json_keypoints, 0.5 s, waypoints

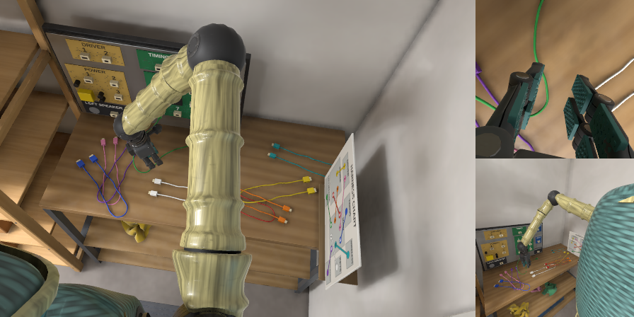R 726 -136 840, 6 -20 -98, -97 -25 -1, 36. Camera 33 -214 1954, 49 -17 -85, -21 -98 8
{"arm": {"points": [718.2, -111.7, 957.3, 753.2, -128.6, 840.3, 698.6, -142.6, 839.6]}}

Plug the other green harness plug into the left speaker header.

{"arm": {"points": [693.5, -235.0, 990.6, 731.3, -248.2, 871.7, 658.0, -246.0, 870.8]}}
